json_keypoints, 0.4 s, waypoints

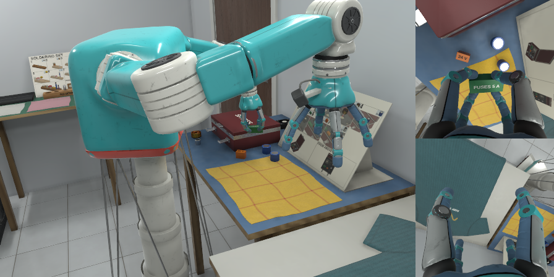R 438 -416 344, 0 0 -100, 0 100 0, 126, tips 0 -73 123, 72 0 123, 0 72 123, -72 0 123. L 342 245 133, 11 0 -99, 71 70 8, 36, tips 0 24 123, 25 0 123, 0 -25 123, -25 0 123. Base. Camera 275 -1046 620, -8 92 -37, 100 5 -7
{"right": {"points": [438.0, -415.8, 463.8, 437.9, -489.3, 344.1, 437.8, -343.2, 343.6], "thumb": [0.0, -72.6, 123.2], "index": [72.4, 0.0, 123.3], "middle": [0.0, 72.4, 123.3], "ring": [-72.4, 0.0, 123.3]}, "left": {"points": [328.8, 244.5, 252.2, 361.6, 264.0, 135.0, 321.9, 225.2, 130.7], "thumb": [0.0, 24.4, 122.7], "index": [25.0, 0.0, 123.1], "middle": [0.0, -24.7, 123.0], "ring": [-25.5, 0.0, 122.5]}, "base": [0.0, 0.0, 0.000]}

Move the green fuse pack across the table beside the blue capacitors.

{"right": {"points": [438.3, -416.5, 464.1, 437.7, -488.8, 343.6, 438.4, -342.7, 344.5]}, "left": {"points": [323.9, 188.4, 199.2, 351.4, 202.6, 81.4, 322.0, 174.0, 78.3], "thumb": [0.0, 13.7, 118.7], "index": [8.1, 0.0, 116.0], "middle": [0.0, -7.8, 116.0], "ring": [-9.6, 0.0, 116.0]}}
